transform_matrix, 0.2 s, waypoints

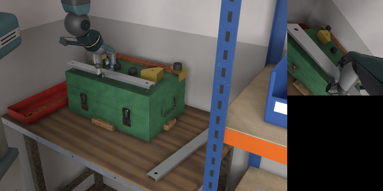R 415 -243 190, -5 -9 -99, 89 -46 0, 19, tips 17 23 107, 17 69 108, 6 45 63. Base. Camera -583 -465 634, 88 9 -46, 9 -100 -1
matrix: 0.461 0.886 -0.049 0.415 0.881 -0.463 -0.094 -0.243 -0.106 0.000 -0.994 0.190; gripper: 0.019; thumb: 0.017 0.023 0.107; index: 0.017 0.069 0.108; middle: 0.006 0.045 0.063
base: 0.000 0.000 0.000

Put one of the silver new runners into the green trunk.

matrix: 0.461 0.886 -0.049 0.415 0.881 -0.463 -0.094 -0.243 -0.106 0.000 -0.994 0.185; gripper: 0.004; thumb: 0.017 0.032 0.104; index: 0.019 0.058 0.103
